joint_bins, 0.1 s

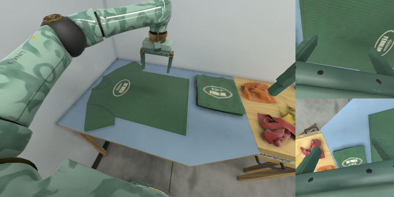R joints 132 56 -96 114 -109 130 -166, 382 -254 1223, 0 0 -100, 0 100 0, 108. L joints 105 18 -92 67 136 -116 87, 573 118 1100, 0 0 -100, 1 100 0, 110. Torso joints 356. Base. Head 17 49. Camera 135 23 1389, 63 19 -75, 29 -96 0

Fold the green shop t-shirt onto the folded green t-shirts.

123 126 129 128 127 124 139 177 126 132 129 130 127 126 120 168 128 128 128 128 128 128
